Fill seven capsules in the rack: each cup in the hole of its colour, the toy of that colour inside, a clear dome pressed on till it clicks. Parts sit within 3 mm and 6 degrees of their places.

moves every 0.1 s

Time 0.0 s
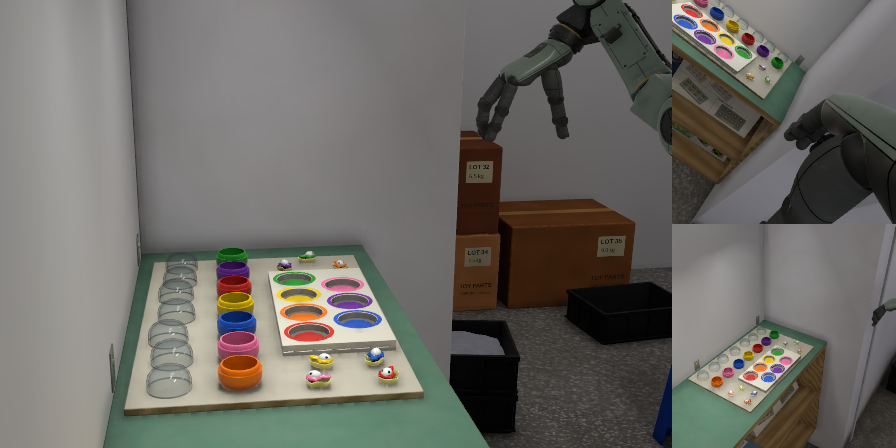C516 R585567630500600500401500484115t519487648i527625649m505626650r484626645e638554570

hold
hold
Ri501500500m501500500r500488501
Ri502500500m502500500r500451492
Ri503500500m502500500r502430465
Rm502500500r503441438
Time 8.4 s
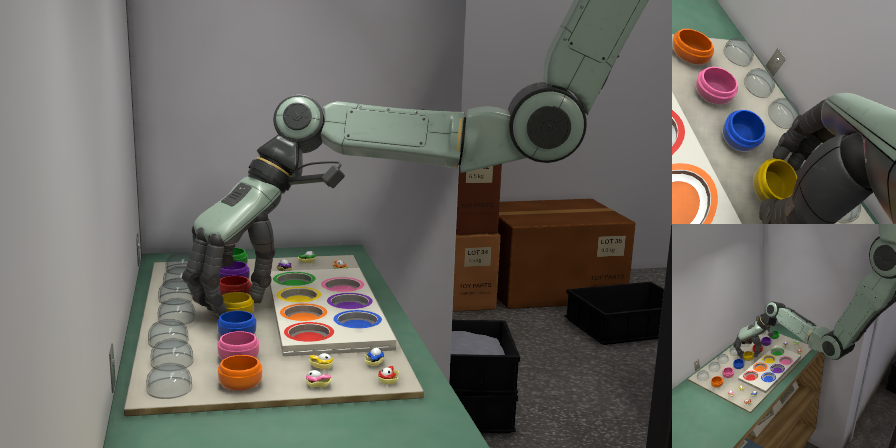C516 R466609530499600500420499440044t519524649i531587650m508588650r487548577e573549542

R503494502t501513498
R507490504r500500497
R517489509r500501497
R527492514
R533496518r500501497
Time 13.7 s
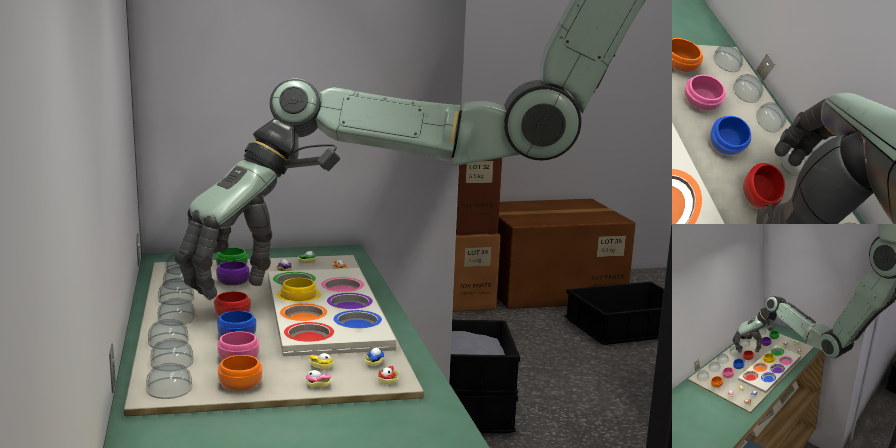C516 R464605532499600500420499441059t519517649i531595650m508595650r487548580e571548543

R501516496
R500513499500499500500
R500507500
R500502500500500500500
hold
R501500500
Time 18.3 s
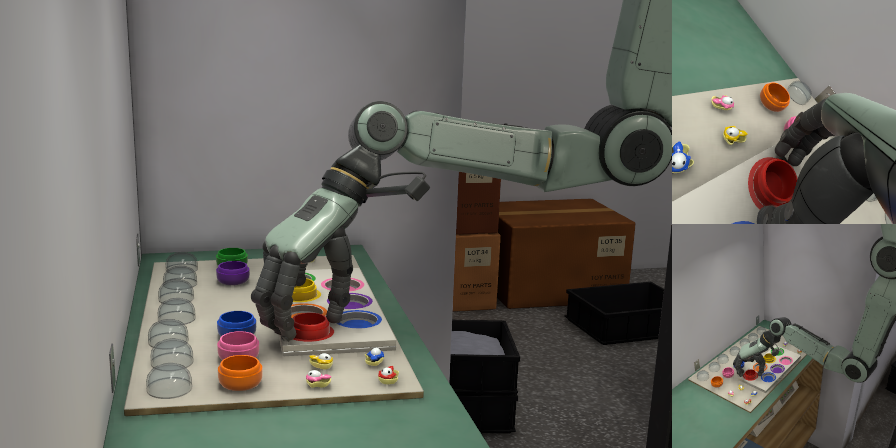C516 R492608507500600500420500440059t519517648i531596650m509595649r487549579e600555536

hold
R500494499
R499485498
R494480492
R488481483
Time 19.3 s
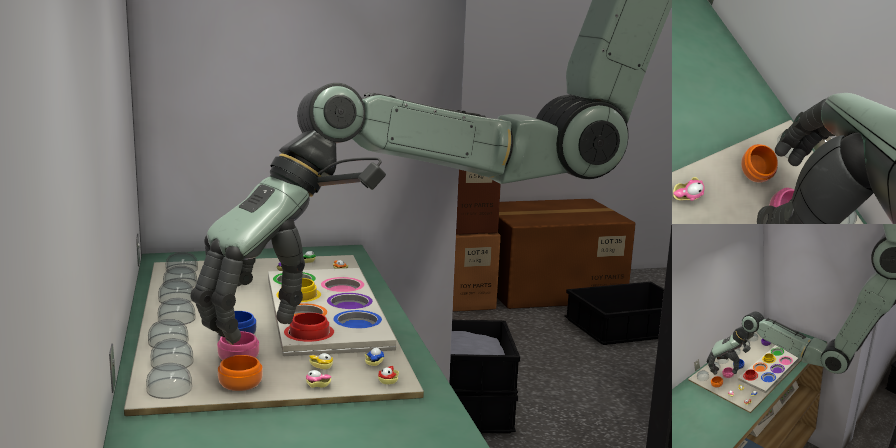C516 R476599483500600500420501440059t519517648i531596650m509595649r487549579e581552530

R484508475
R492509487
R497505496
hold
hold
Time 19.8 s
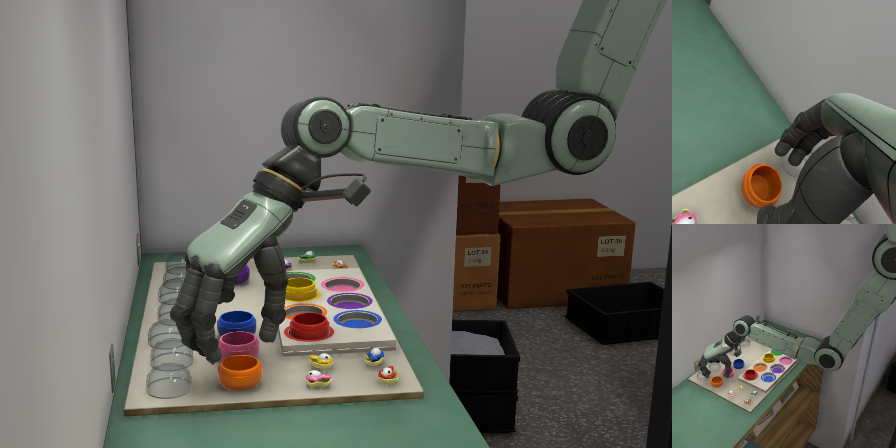C516 R473602478500600500420500440059t519517648i531596650m509595649r487549579e576550526

hold
R501508497
R502516495
R502517497
R501513499
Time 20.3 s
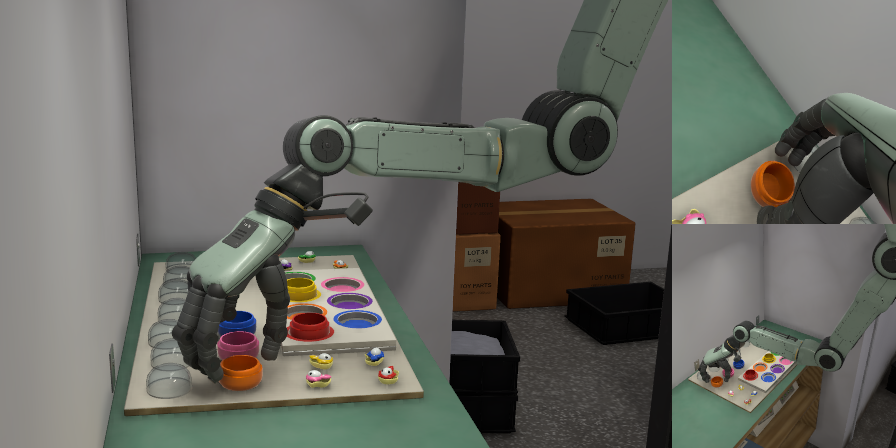C516 R474608477500600500420500440059t519517648i531596650m509595649r487549579e577550526

R500507500
R500502501
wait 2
Rt500502500i500498500m499499500
Rt500505500i500495500m499496500
Ri500495500
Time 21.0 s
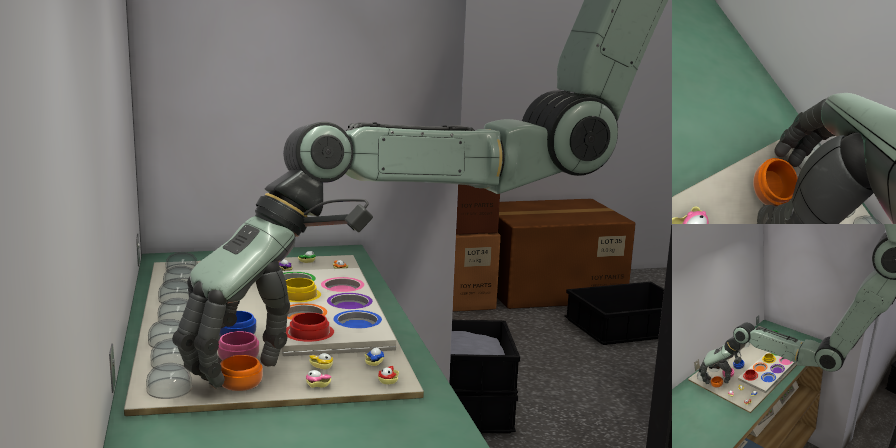C516 R474609477500600500420500440056t519519648i531594650m508594649r487549579e577550526

Rt500504500i500495500m500496500
Rt500504500i500495500m500496500
Ri500495500m500496500
Rt500499500i500499500m500496500
Rt501500500i500499500m500501500
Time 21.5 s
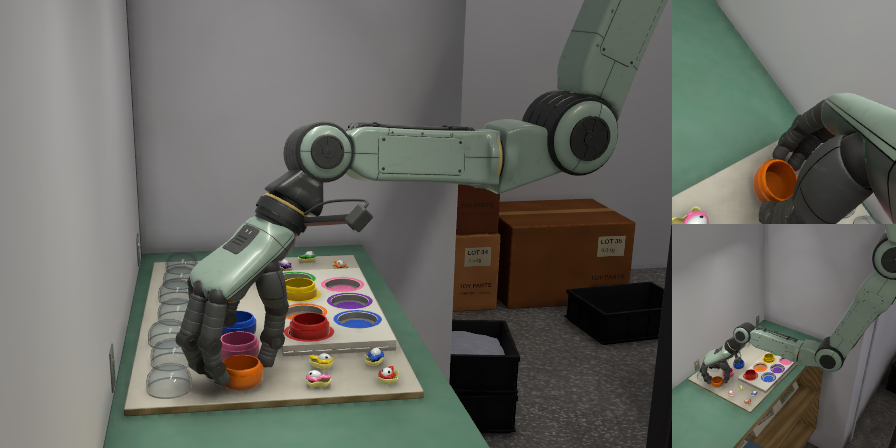C516 R474609477500600500420500440047t519522649i531588650m508588650r487549579e577550526

Rt501506499i499497499m500499499r500500499
Rt501512499i499494499m500497499r500500496
R500498500t501513498i499493499m500495499
R501490502r500500496
R503481507t500512498i499492499m500494499r500500497
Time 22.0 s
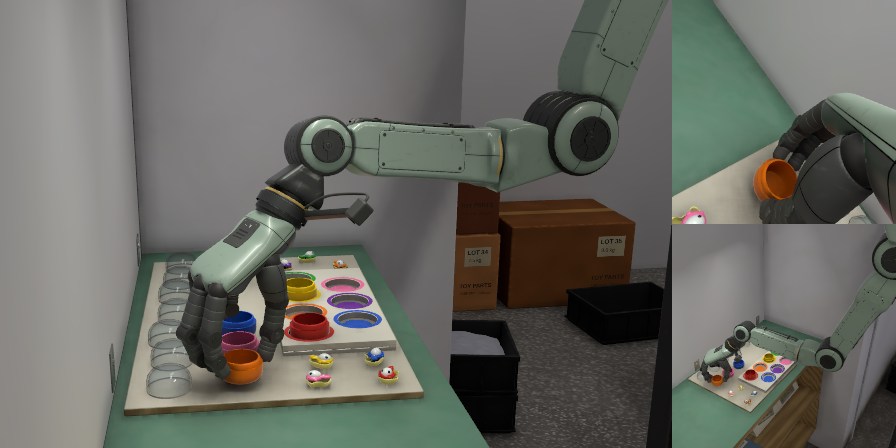C516 R474606478499600500420499440044t520524648i531587650m508587649r487549575e577550526

R506478518r500500497
R510480530r500501497
R514487541
R517494548t501512498r500501497
R518498552
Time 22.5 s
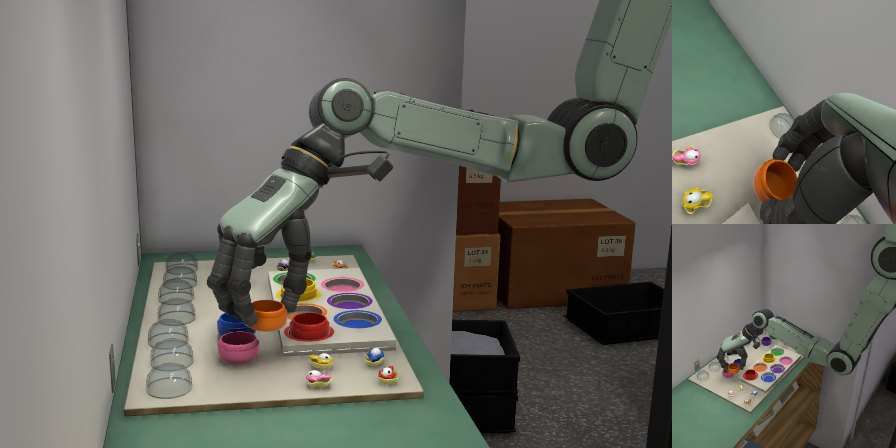C516 R481598498499600499420499440043t519524648i531587650m508587649r486550570e586553533

R518501552r500501497
R518504551
R517508548
R513515538r500501499
R509520526
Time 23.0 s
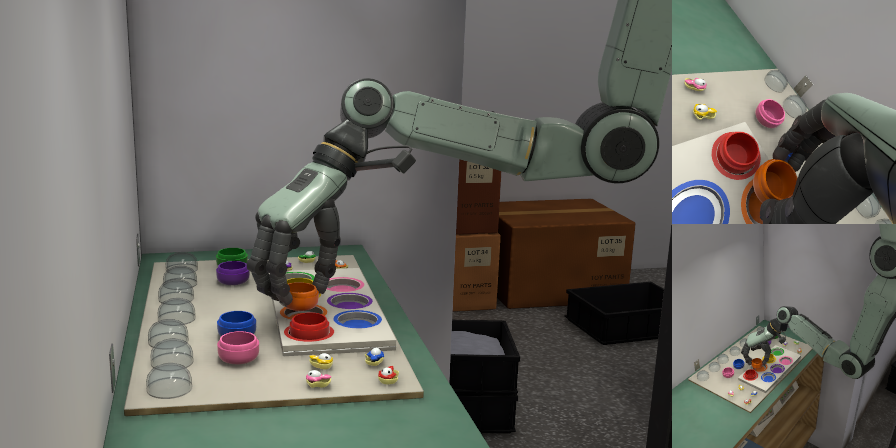C516 R489603523499600499420499440043t519524648i531586650m508587649r486551568e596555538

R504518514
R501513505
R500507501
hold
hold
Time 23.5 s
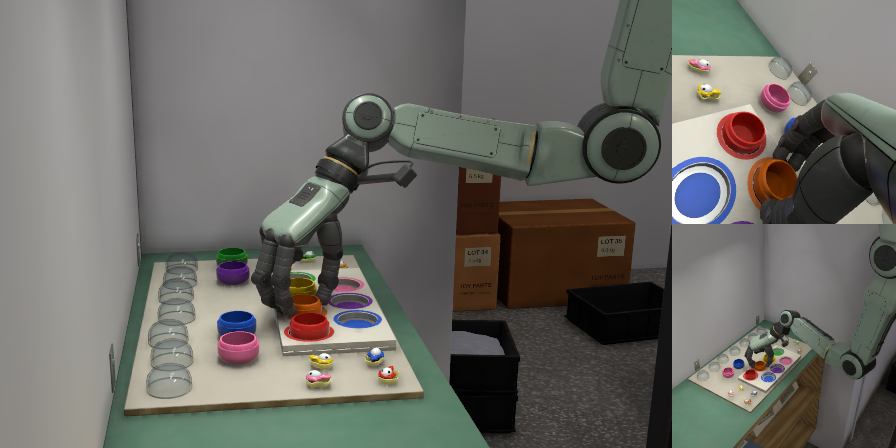C516 R490608525500600500420499440043t519524648i531587650m508587649r486552567e597555539

Rt501506499i500496499m500497499
Rt500499500i500499500m500499500
Ri500501500m500501500
hold
Rt500499500i500501500m500501500
Ri500501500m500501500
Rt500495500i500505500m500505500r500500501
Rt500493500i500508500m500508500r500498505
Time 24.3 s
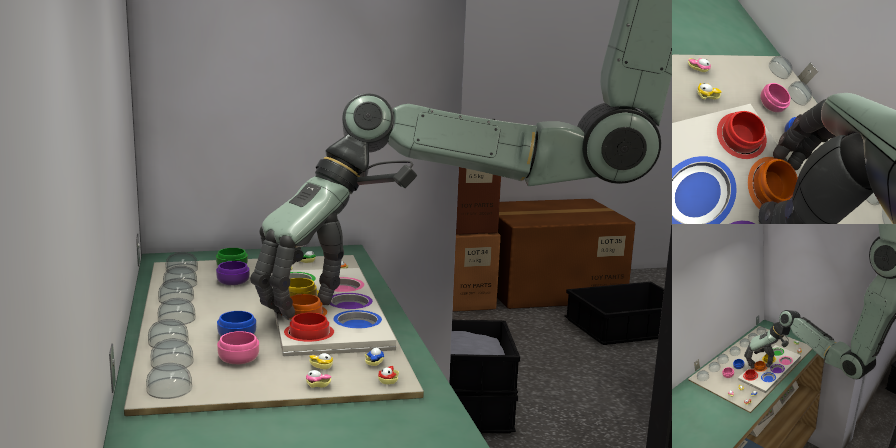C516 R490608525500600500420500440049t519521649i531589650m508589650r486552567e597555539

Rt500495500i500506500m500505500r500497508
Rt501499500i500502500r500497508
Rr500499506
Rr500500504
hold
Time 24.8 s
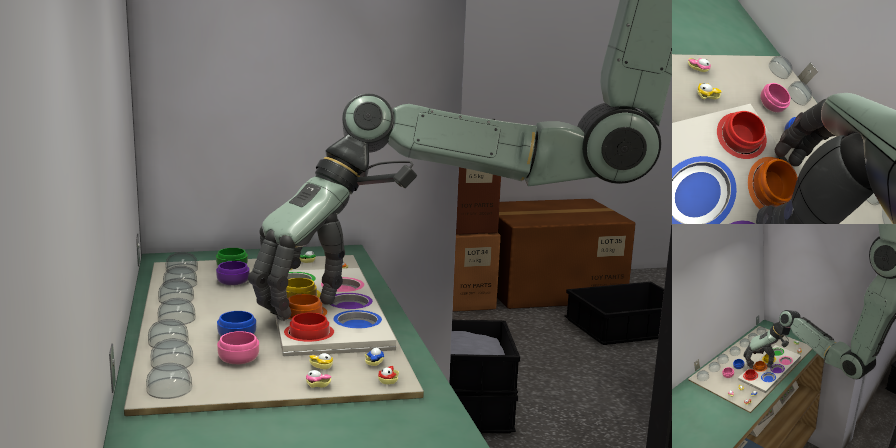C516 R490608525500600500420500440059t520517648i531595650m508595650r487548578e597555539

Rr500500502
R500495499
R499487499
R494481497
R486478493
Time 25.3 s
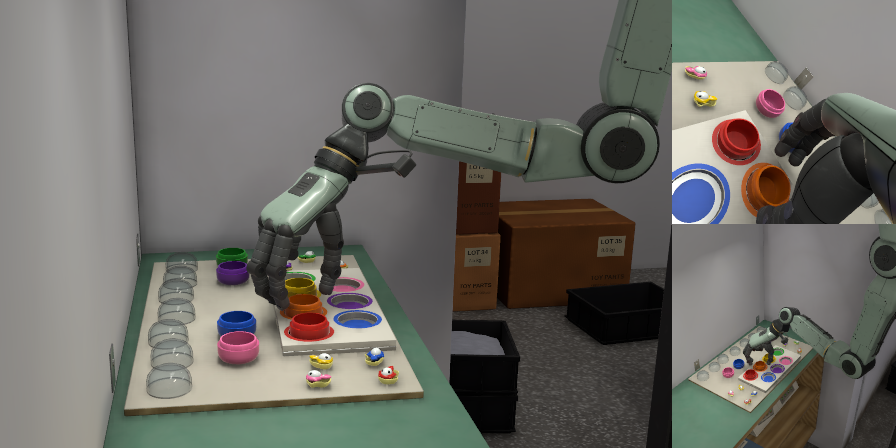C516 R489603524499600500420499440059t520517648i531595650m508595650r486548580e595555539

R476481489
R468489485
R465497482
R466503483
R474508487
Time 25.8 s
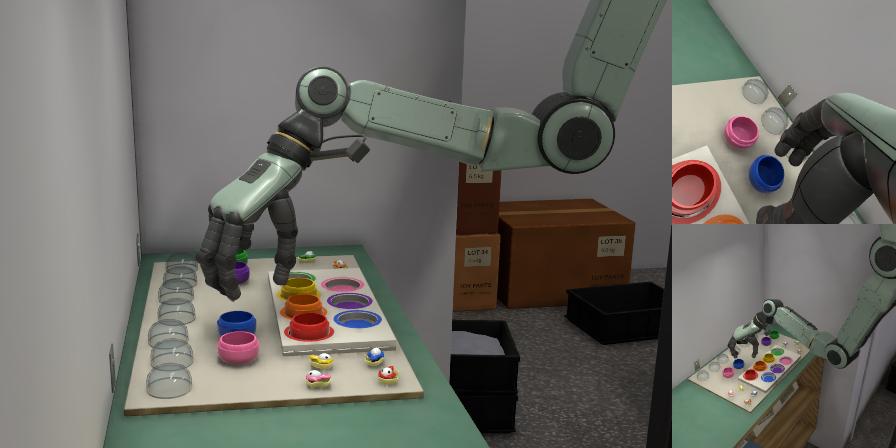C516 R474598517500600500420500440059t520517648i531595650m508595650r486548580e579551537

R484511493
R493511497
hold
hold
hold
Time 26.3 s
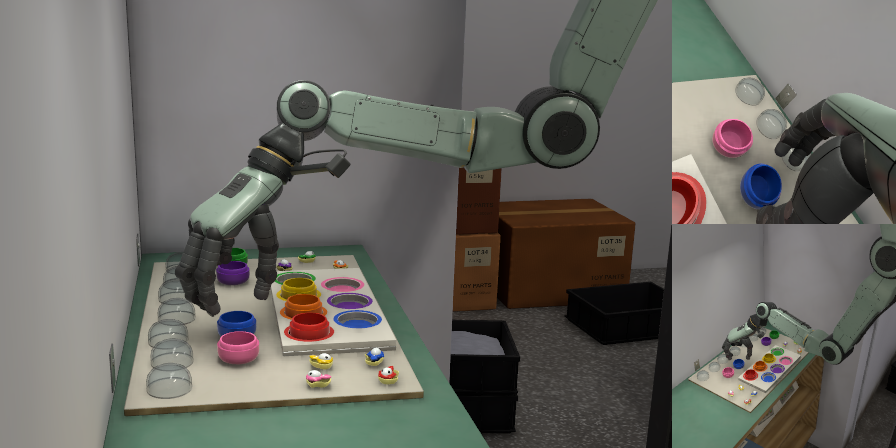C516 R468602514500600500420500440059t520517648i531595650m508595650r486548580e575550537

hold
R501508497
R502516495
R502517497
R501513499
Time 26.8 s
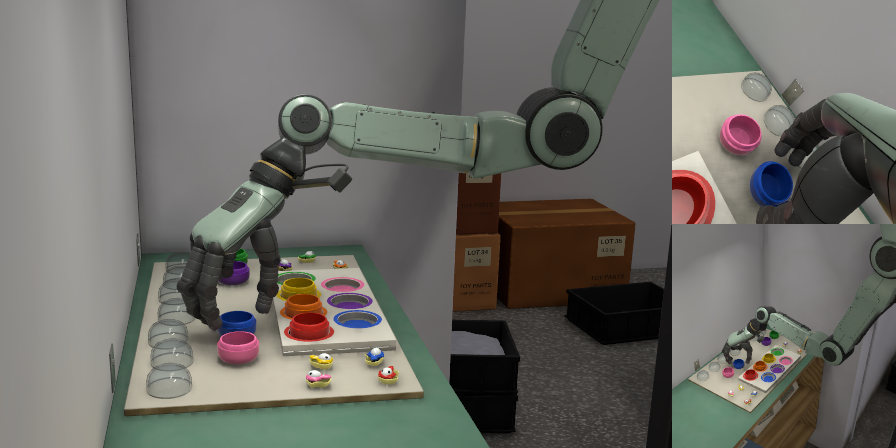C516 R468607513500600500420500440059t520517648i531595650m508595650r486548580e576550537

R500507500
hold
R500500500
hold
Rt500502500i500498499m500499500
Rt500505500i500494499m500495500
Ri500495500
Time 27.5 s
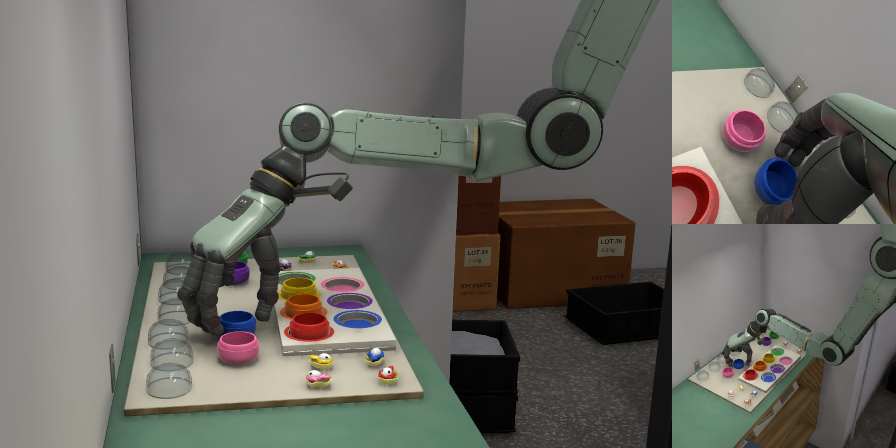C516 R468609512500600500420500440055t520519649i531593650m508594650r486548580e576550537

Rt500504500i500496500m500495500
Rt500504500i500496500m500495500
Ri500495500
Rt500499500m500499500
Rt500504500i499500500m500499500r500500499
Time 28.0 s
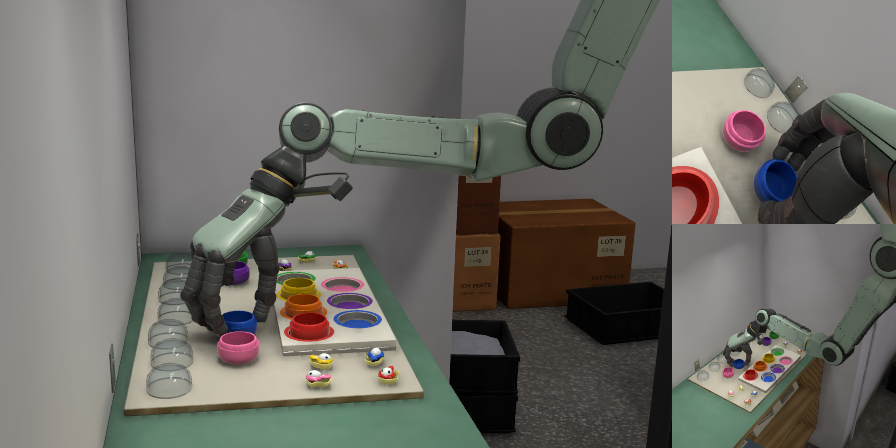C516 R468609512500600500420500440047t520522649i531587650m508588650r486548580e576550537

Rt500510498i499499499m500497499r500500497
Rt501515498i499496499m500495499r500500496
R500499500t501512498r500500496
R502491500t501512498i500493499m500493498r500500496
R505483501500501500500m500492498r500500497
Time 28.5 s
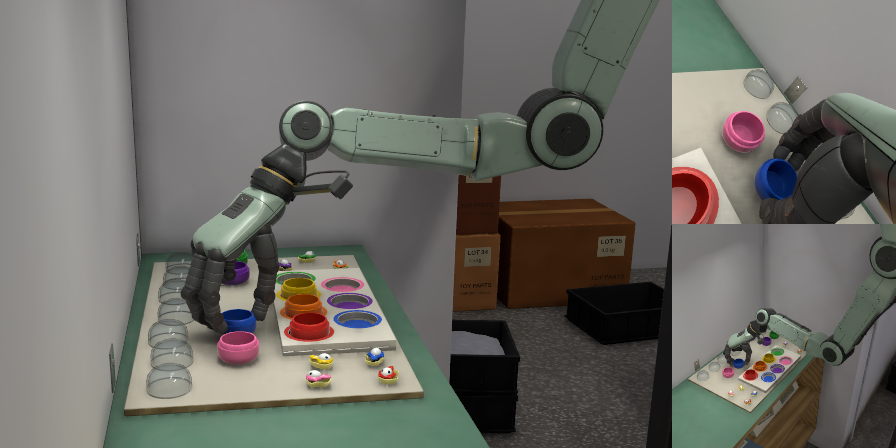C516 R469608512499600500420499440044t520525648i530588650m508588650r487548575e576550537

R514480502500503500500r500501497
R524480503500505500500r500501497
R535486504500506499500
R542492506500508499500r500501497
R546497507500509499500
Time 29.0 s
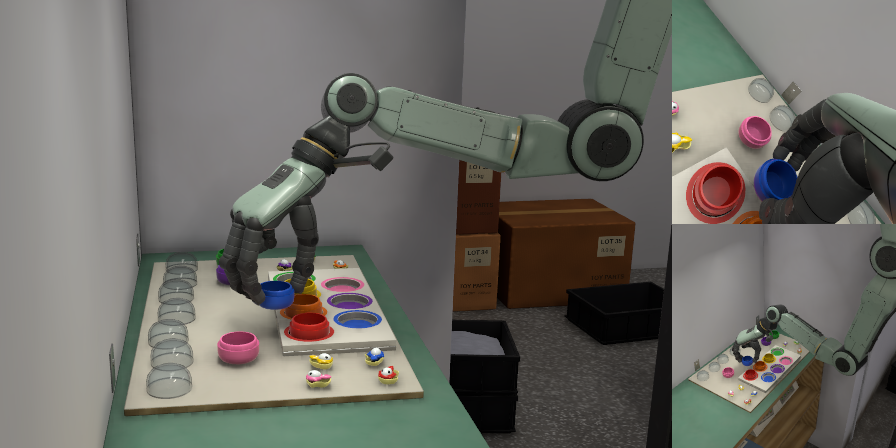C516 R483599515499600500414499449043t520524648i531587650m508587650r486550570e592554537

R547501507500509499500
R546506506500509500500r500501498
R541511505500508500500
R531516504501505499500
R519519502501503499500
